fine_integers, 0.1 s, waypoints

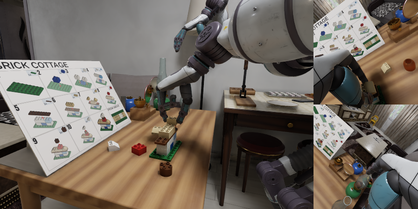R 578 -197 1095, 0 0 -100, 100 0 0, 119, tips 21 -14 152, 30 130 154, 6 130 155. L 668 230 852, 1 0 -100, -97 23 -1, 13, tips 22 -34 153, 23 -79 155, 9 -55 79. Camera 673 792 1024, 8 -97 -23, -100 -8 1
57841,-19741,109492,22215,22200,-29,11900,2127,-1361,15190,2995,12961,15360,574,13029,15450,66814,22966,85248,-19473,24626,-104,1316,2152,-3366,15311,2324,-7896,15465,860,-5547,7897

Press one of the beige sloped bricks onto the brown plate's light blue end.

57848,-19773,109449,22226,22219,-9,11900,2125,-1353,15192,2996,12954,15362,572,13023,15453,66921,22974,84480,-19658,24512,-171,18,2452,-6120,14405,2830,-5132,14471,859,-5552,7891
